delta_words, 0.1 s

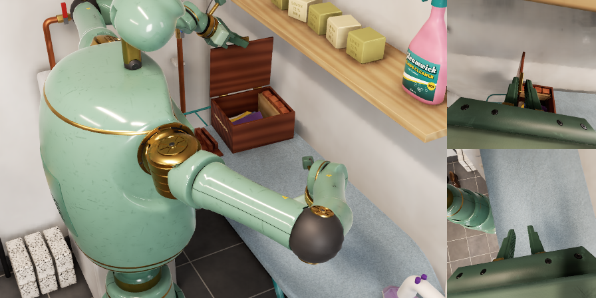R 188 1007 1132, -10 90 43, 89 -12 45, 26. L 48 854 1766, 76 54 36, 37 8 -92, 14. Base. Camera 2016, -1 58 82, 100 1 0

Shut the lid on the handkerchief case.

R right 0 L right 3 down 1 near 9 tipaway 3 cw 1 tipleft 1
